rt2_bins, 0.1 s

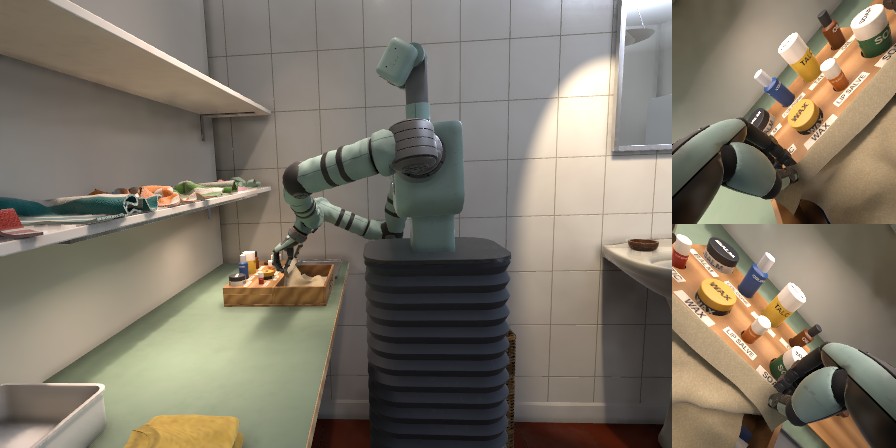R 441 -337 112, -1 0 -100, 100 1 -1, 0, tips 13 37 102, 16 48 105, 4 47 104. L 436 -148 108, -1 1 -100, -100 0 1, 0, tips 13 -39 102, 17 -47 105, 3 -45 104. Base. Camera 118 1171 438, 11 -99 -14, -99 -10 -4

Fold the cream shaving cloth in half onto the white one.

0 129 128 127 128 128 128 255 128 128 128 128 128 128 128 128 128 129 128 127 128 128 128 255 128 128 128 128 128 128 128 128 128 128 128 128
